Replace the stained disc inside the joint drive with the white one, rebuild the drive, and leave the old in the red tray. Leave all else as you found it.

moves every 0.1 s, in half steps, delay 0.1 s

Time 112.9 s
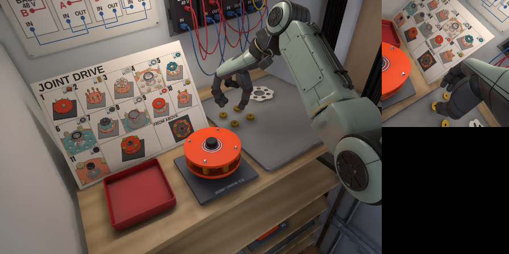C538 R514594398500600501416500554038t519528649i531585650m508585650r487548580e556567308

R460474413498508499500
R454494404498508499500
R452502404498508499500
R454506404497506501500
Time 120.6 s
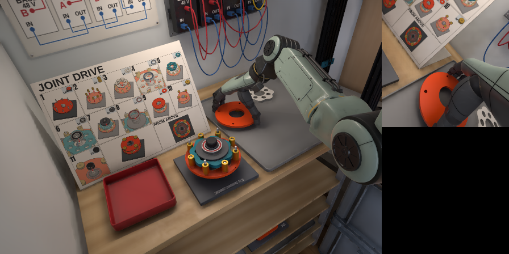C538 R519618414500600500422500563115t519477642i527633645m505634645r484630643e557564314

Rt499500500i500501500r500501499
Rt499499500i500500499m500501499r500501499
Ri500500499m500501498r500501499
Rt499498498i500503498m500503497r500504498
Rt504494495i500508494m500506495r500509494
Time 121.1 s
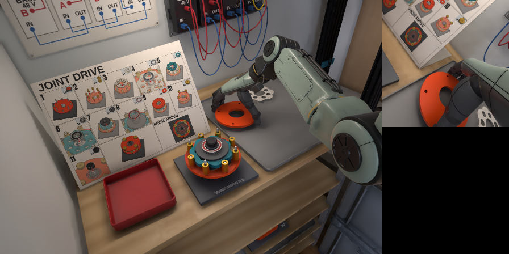C538 R519618414500600500422500563115t519474641i527635643m505636644r484631642e557564314

Rt499490492i500510492m500509493r500510493
Rt499492495i500507494m500507495r500510492
Rr500507495
Rt500501501
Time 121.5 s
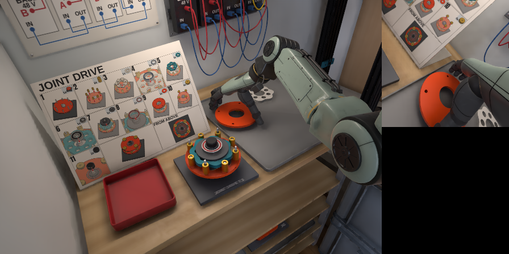C538 R519618414500600500422500563115t519465634i527645636m505645637r484642635e557564314

Rt501501501
hold
hold
R500490500
R500478500
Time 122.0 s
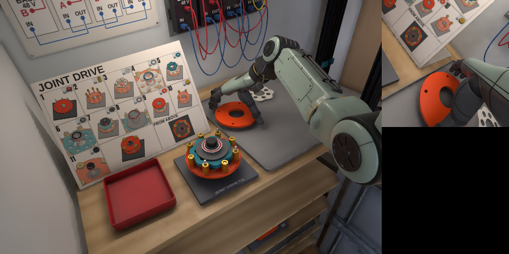C538 R519618414500600500422500563115t520466635i527645635m505646636r484646632e557564314

R500466500
R500462500
R500474500
hold
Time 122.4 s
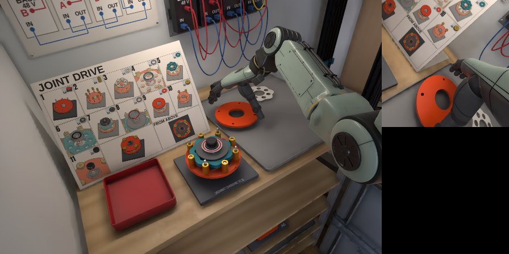C538 R519612414500600500422500563115t520466635i527645635m505646636r484646632e557564314

hold
R500500500
hold
Rt500502502i499497503m500492502r500498501
Rt500508506i496491508m500457502r499479505
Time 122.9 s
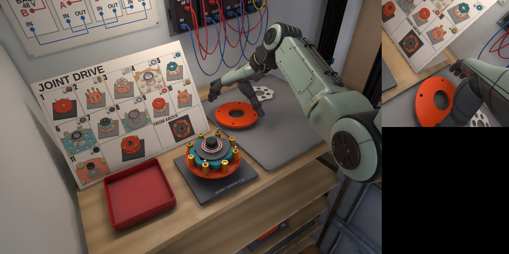C538 R519610414500600500422500563115t520466635i527645635m505646636r484646632e557564314

Rt501514509i493484511m501422481r500426494
Rt502517509i494483509m502425459r502412465
Rt501514507i497488506m503456455r504436447
Rt500508503
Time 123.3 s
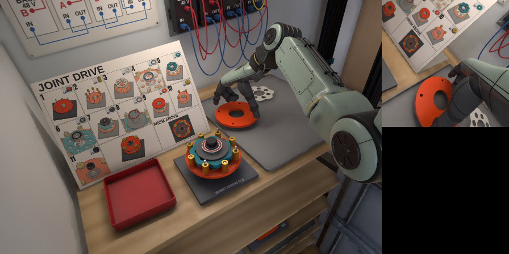C538 R519610414500600500422500563094t521482645i520628647m507561608r485560612e557564314

Rt499503501
Rm500498496r500499492
Rm500499498r500500494
Rr500500496
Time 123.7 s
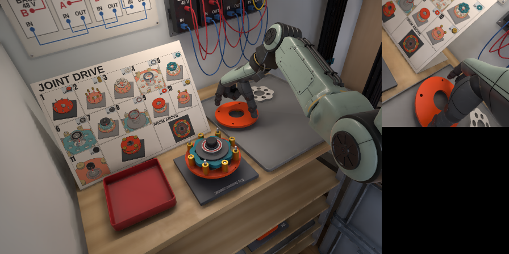C538 R519611414500600500422500563083t520487647i520625648m508553590r486549582e557564314

R500496500t499507502i499492502
R500488500t499511502i499489502
R497476495500502500500t500513501i500487501
R490458473500506500500t500511500i500489500
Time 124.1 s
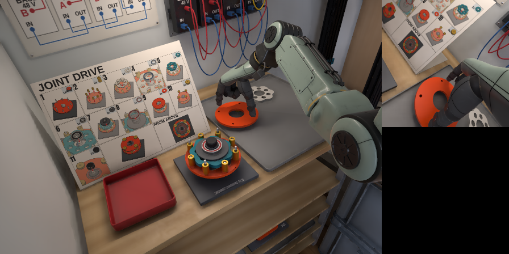C538 R519609414500600500422500563069t519495649i519615650m508552590r486549580e557564315

R479446451500512500500t500509499i500490499
R472436434502516501500t500509499i500490497
R467436422502518501500t500508498i500490492
R462454411500518500500t500509492
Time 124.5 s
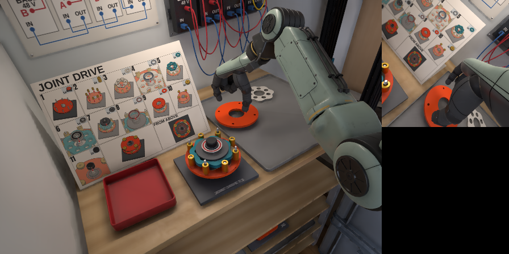C538 R514596402500600501429499570049t520509648i520600648m508552590r486549580e555568306

R458476404497518501500t500507491i500496492
R458492399497518501500t500503494i501497493
R456500399500518500500t500502495
R456504397500518500500t500502497i500499500
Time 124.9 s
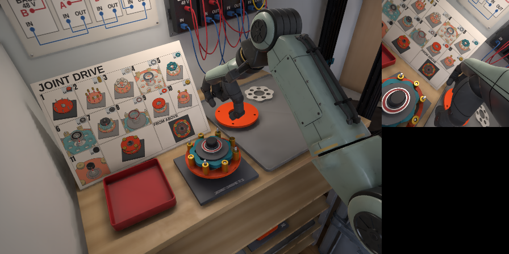C538 R505591381499600502440498580037t520517640i520593637m508552590r486549580e554573290

R459504402499516502500t501508497i501495501m500500498r500500498
R465502421499514502500t500501500i500499500m499500500r500499500
R476502446500510500500t500505500i501495498m500500498r500500498
R488502473t500508499i501492497m500500496r500500496
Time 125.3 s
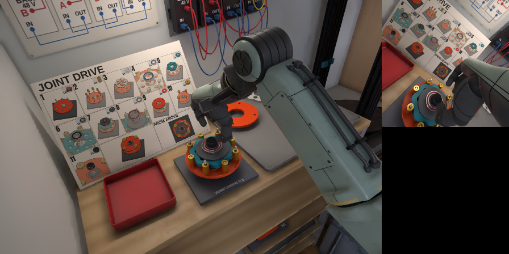C538 R497592362499600503450497587031t520521637i521591637m508552589r486548579e558576274

Rt501498498i500503500m500500501r500500501
hold
Rt500493499i499507501
R500502500
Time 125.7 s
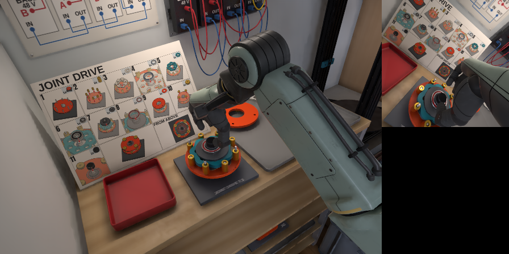C538 R496592360499600503451497587032t521521635i521592636m508552589r486548579e558576272

R500518500
R499534502
R500538500
R500532500499500502500
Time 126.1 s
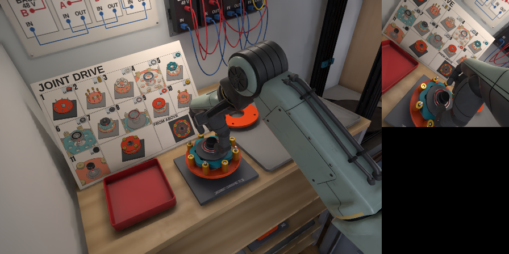C538 R496597360499600502451497587035t520519635i521593636m508552589r486548580e559577271

R500524500
R500516500t501503496i501498497
R500510500t501505494i501496494
R500508500t501505495i501496495
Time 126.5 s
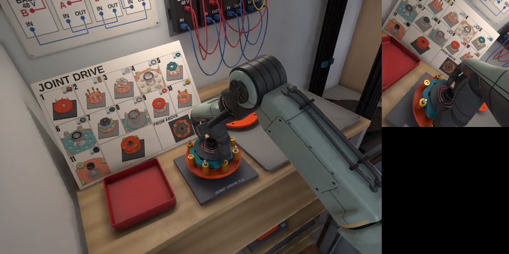C538 R496602360498600502451497587032t521521633i521591634m508552589r486548580e561577269

Ri501496497
Rt500497502i501496500
Ri500495500
Rt500500501i500499500
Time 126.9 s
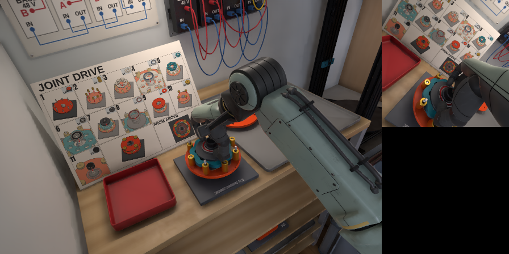C538 R496602360498600502451497587028t522522631i522587631m508552589r486548580e561577269

Rt500505499i500499499m500500498r500500498
Rt501508496i501495498m500500496r500500496
R501500498i501493498
R500494500t500506497m500500496r500500496
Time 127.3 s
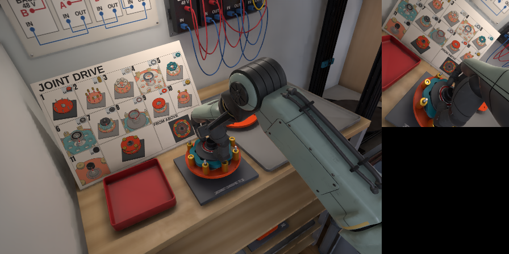C538 R496602360498600502451497587027t522523630i522587630m508553586r486548577e561577269

R500486500i501493498m500500496r500500497
R500478500t499505498r500500497
R500472500m500500496r500501497
R499466502
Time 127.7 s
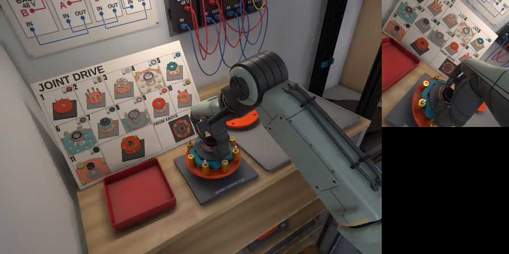C538 R496599360498600502451497587027t522524630i522587631m508553582r486548573e561577269

R505464504m501500496r500501497
R532470513
R561480525m500501497r500501497
R583490534
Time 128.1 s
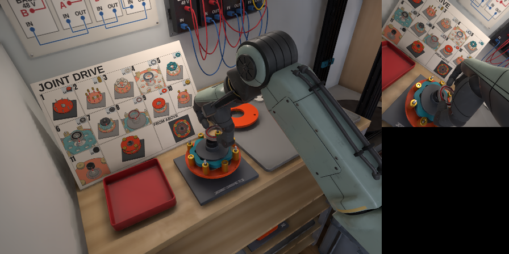C538 R500592362498600502450497587027t522524630i522587631m509553577r486550570e559577272

R592498539
R596502541r500502499
R594508540
R592518539
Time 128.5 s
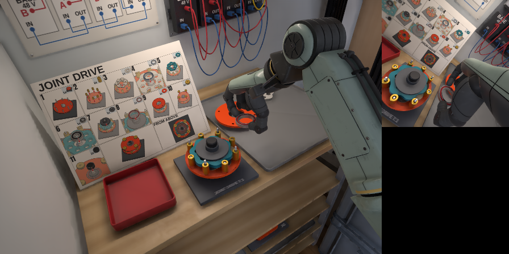C538 R521592371498600502450497587028t522524630i522587631m508554576r486551567e561577272

R590528539
R589538538
R589544538
R587546535
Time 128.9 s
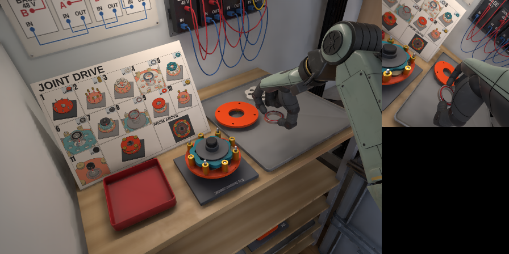C538 R541599379497600502450497587028t522524630i522587631m508554576r486552567e563576275

R585546535
R578554532
R564562528
R541560516
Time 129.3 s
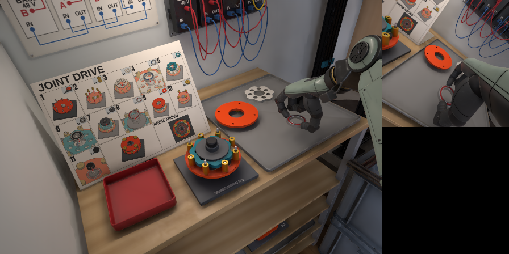C538 R559611387497600502450497587028t522524630i522587631m508554576r486552567e565576279

R519550506
R504534501
R498522499t499504499i501492497
R498514499
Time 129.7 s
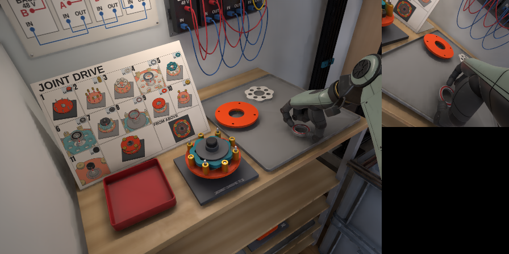C538 R563620388498600502450497587028t522524630i522587631m508554576r486552567e566576280

R500508500t499503499i501494498
R500502500t500501499i500499499
Rt500500499i500501500
Rt500499499
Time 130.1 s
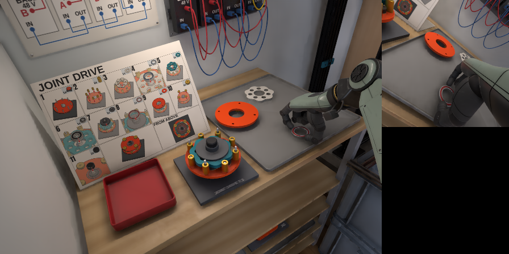C538 R563622388498600502450497587028t522524630i522587631m508554576r486552567e566576280

Rt500498500i500502500
hold
Rt499496504i499504502
Rt497496506i498505506m500499504r500498504
Rt498498504m500500507r500499506
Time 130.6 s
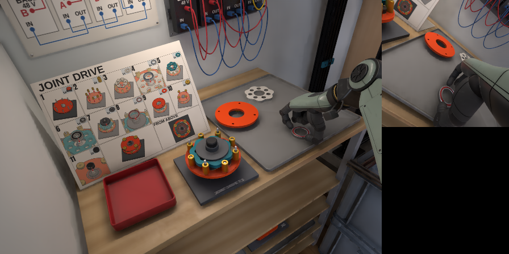C538 R563622388498600502451497587032t522521630i522590631m508554576r486552567e566576280

Rt499499502m500500507r500499506
Rt499499502m500500507r500499506
R500500500m500499506r500499505
R500498500t498498502m500499505r500498505
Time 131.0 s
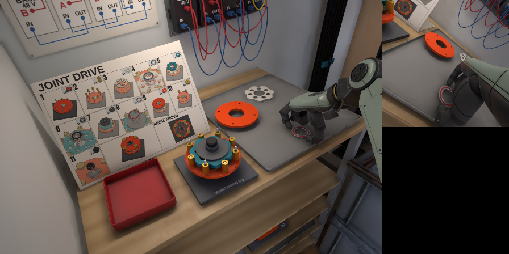C538 R563621388498600502451497587034t520520634i520594637m508553584r486550574e566576280

R500498500t498497502m500500503
Rt499497501
Rt500497501
Rt501497500
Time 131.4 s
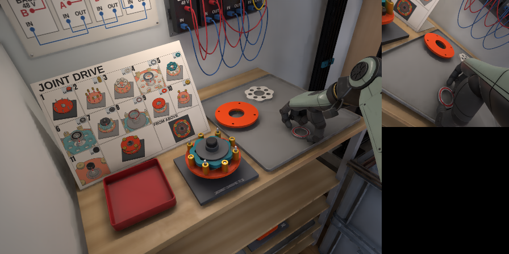C538 R563621388498600502451497587035t519519636i520594637m508552589r486548579e566576280

hold
R501500498t501498500
R501498498
R500490500t501499500
R500480500t501501499
R500468500t500502499
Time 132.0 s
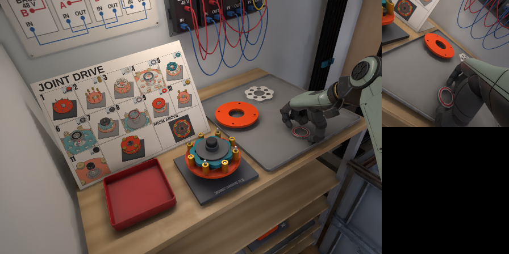C538 R563620388498600502451497587037t520517636i520594637m508552589r486548579e566576280

R499462502t501503496i501498496
R499468502t501506493i501495494
R500476500i501495495
R500474500t500501501i500499500
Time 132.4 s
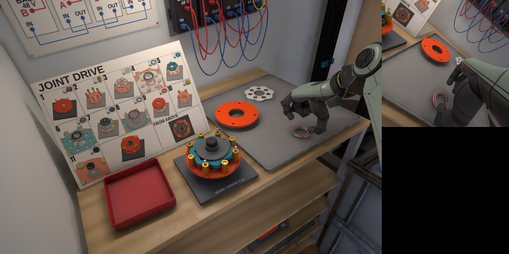C538 R563613388498600502451497587032t521521632i521591633m508552589r486548579e566576281

R494468498t500502501i500498500m500500498r500500498
R468466487t500501499i500499499m500500501r500500501
R439466473t500499500i500500499m500500501r500500501
R419464465t501503497i501496498m500500498r500501499
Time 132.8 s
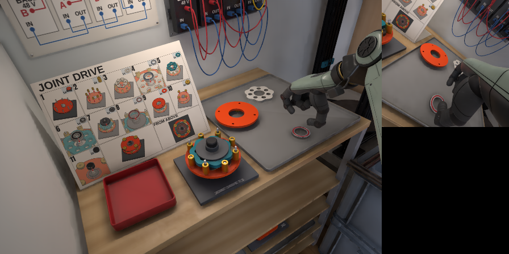C538 R560606387498600502451497587027t521524631i522588631m508552589r486548579e566576281

R411460464t501500499i500500499m500500499r500501500
R409458463i500501500m500500501r500500501
R409460463t500499500m500500502
R408466461
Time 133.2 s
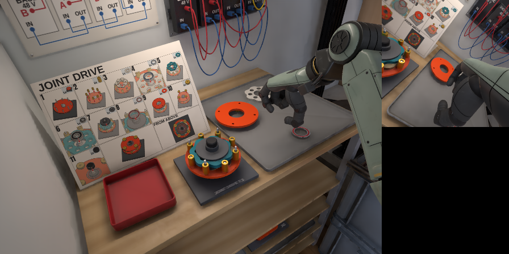C538 R541597379499600503451497587026t522525629i522587630m508552589r486549579e563576276

R404472459
R402484459
R401494461
R401500461
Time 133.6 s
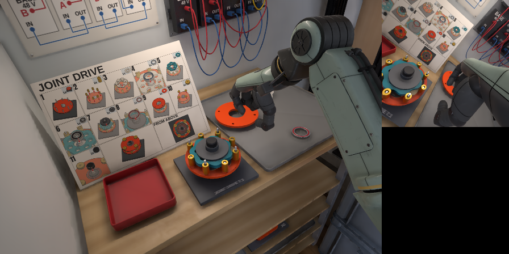C538 R520592370499600502451497587027t522525629i522588630m508552590r486548580e561577273

R408502461
R424502468
R446502478
R474502489
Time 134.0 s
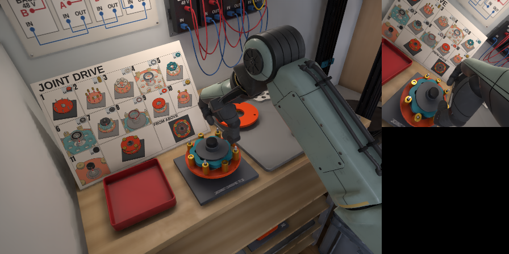C538 R500592362499600502451497587027t522525629i522588630m508552590r486548580e559576272

R492500497
hold
hold
R502518501502500501500
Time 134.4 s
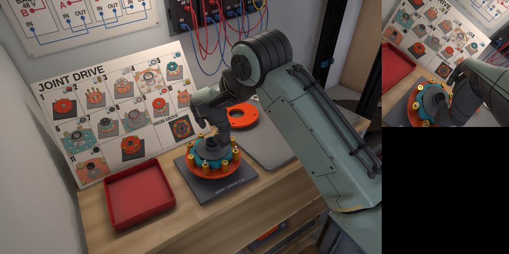C538 R497592361498600502451497587027t522525629i522588630m508552590r486548580e558576272

R501534503
R502538501
R502534501
R500526500
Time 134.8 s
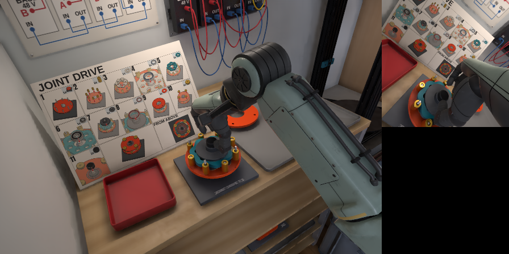C538 R497598361498600503451497587027t522525629i522588630m508553590r486548580e560577270

R500518500t500502500i500498500
R501512498t500505500i500495500
R500508500
R500504500t500504500i500496500
